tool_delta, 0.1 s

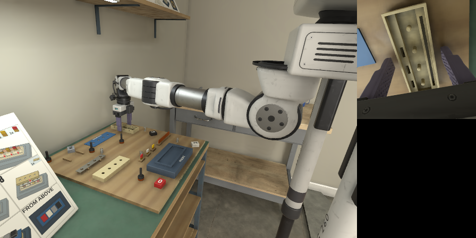R -255 417 962, -1 100 -1, 39 1 92, 70. Base. Camera 450, 2 36 93, 100 -5 0

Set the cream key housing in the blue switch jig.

R500500500500500500476 B500500500
